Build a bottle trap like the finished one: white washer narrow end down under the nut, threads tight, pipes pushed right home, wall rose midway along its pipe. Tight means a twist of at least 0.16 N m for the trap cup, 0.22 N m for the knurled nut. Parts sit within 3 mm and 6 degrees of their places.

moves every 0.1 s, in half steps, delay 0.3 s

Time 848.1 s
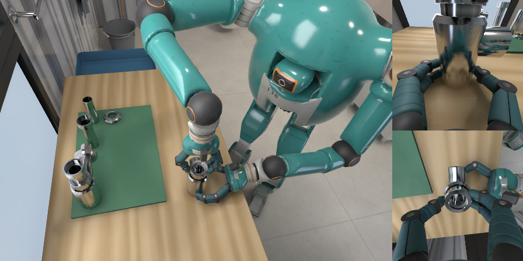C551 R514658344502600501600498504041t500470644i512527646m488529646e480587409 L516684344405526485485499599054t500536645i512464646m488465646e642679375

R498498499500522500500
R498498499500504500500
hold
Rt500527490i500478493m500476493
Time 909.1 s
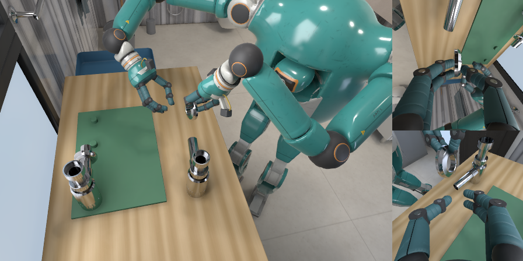C551 R488649395567557453442500418022t500480646i512519646m488519646e476609494 L510637384465590526416482449008t500513645i512488646m488488647e586622341

R498508511501500498500 L497566512490422472500e467472536
L498572506488422475500
L497564501487432480500e473494545
L499554502487446484500e477490540
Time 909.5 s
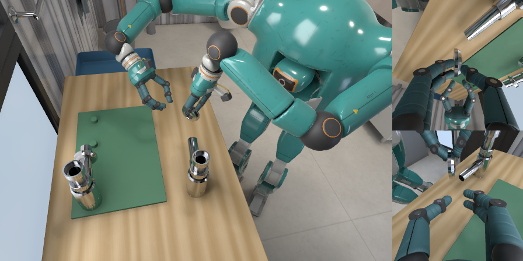C551 R487654402567556452442500419022t500480646i512519646m488519646e479616497 L509649389482598506453497412008t500513645i512488646m488488647e578613347

L499540502488458490500e483494534
L499528502492470495500e487496523
L499518502494482498500e491490513
L500512500496490499500e496490507
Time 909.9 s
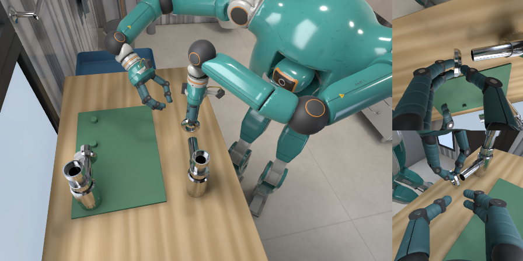C551 R487654402568556452442500419022t500480646i512519646m488519646e479617497 L509662389498600491498491400008t500513645i512488646m488488647e573612356

L500504500498494499500e498492503
hold
hold
hold
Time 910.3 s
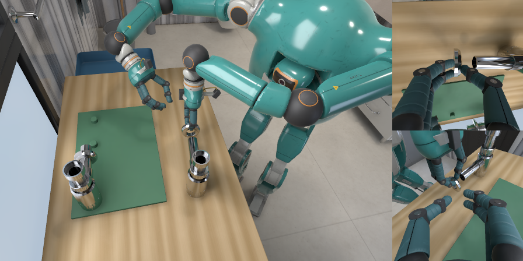C551 R487654402568556452442500419022t500480646i512519646m488519646e479616497 L509666389501599486511486402008t500513645i512488646m488488647e572610358

hold
Li500510496
hold
L500498493
L503496485
L504496479
L505496474
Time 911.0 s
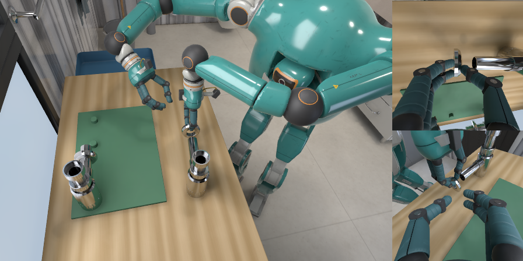C551 R487654402568556452442500419022t500480646i512519646m488519646e479616497 L509666389502599486512486402008t500513645i512488646m488488647e572610358

L502496475503500499500
L502498482
L503498485500500500500
L503498485
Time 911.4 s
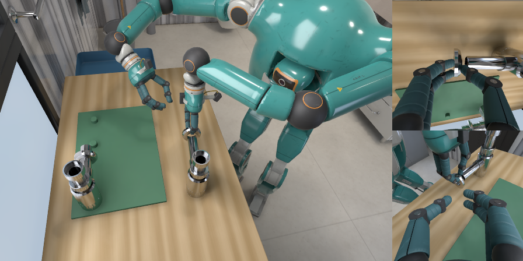C551 R487654402568556452442500419022t500480646i512519646m488519646e479616497 L510665384502599487512486402008t500513645i512488646m488488647e573609355

L503498481
L503500473
L502500471
L502498471
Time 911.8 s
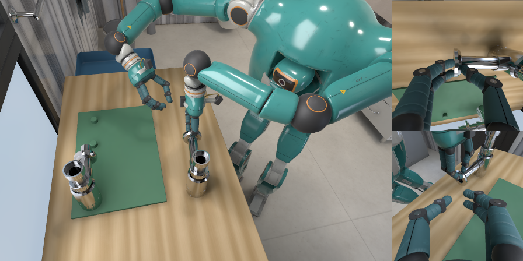C551 R487654402568556452442500419022t500480646i512519646m488519646e479616497 L510664381502599487511487402008t500513645i512488646m488488647e574609353

L504498472
L504498472
L503498478
L502498487
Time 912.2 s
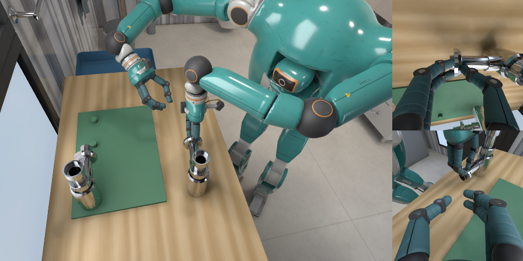C551 R487654402568556452442500419022t500480646i512519646m488519646e479616497 L511664374502599487511487402008t500513645i512488646m488488647e576609349

L502500494
hold
hold
hold
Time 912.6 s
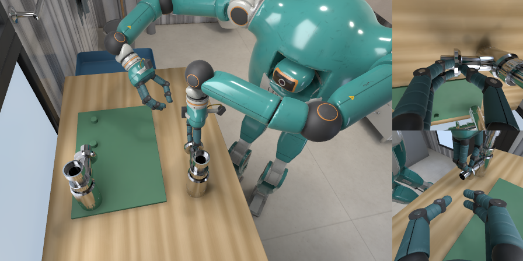C551 R487654402568556452442500419022t500480646i512519646m488519646e479616497 L511664370502599487511487402008t500513645i512488646m488488647e578609346

hold
L499500497
L500500493
hold
Lt500491496i500508497m500507497
Lt500497499i500503499m500503499
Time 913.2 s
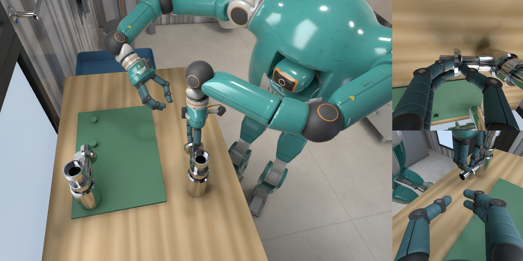C551 R487654402568556452442500419022t500480646i512519646m488519646e479616497 L511664370502599487511487402008t500513645i512488646m488488647e578609346

L500498500t500501500i500499500m500499500
Lt500502500i500498500m500498500
Lt500503500i500496500m500497500
Lt500504500i500496500m500496500
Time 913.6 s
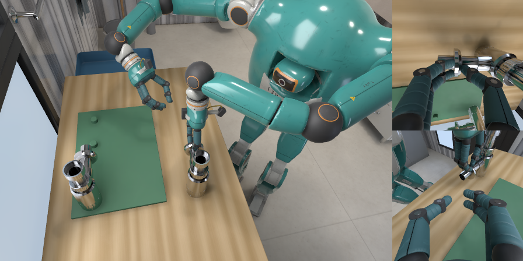C551 R487654402568556452442500419022t500480646i512519646m488519646e479616497 L511664369502599487511487402010t500515646i512487646m488487647e578609346

Li500496500m500495500
Li500497500
Lt500501500
hold
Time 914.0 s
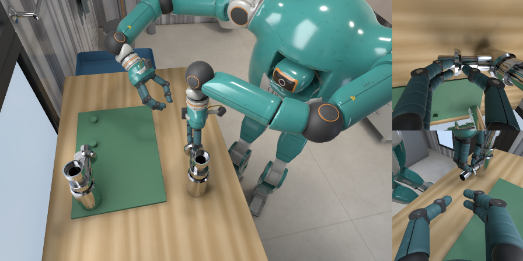C551 R487654402568556452442500419022t500480646i512519646m488519646e479616497 L511664369502599487511487402019t500519646i512483646m488483647e578609346

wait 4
L501500503
L501500506
L499502504
L499502504
L500500500
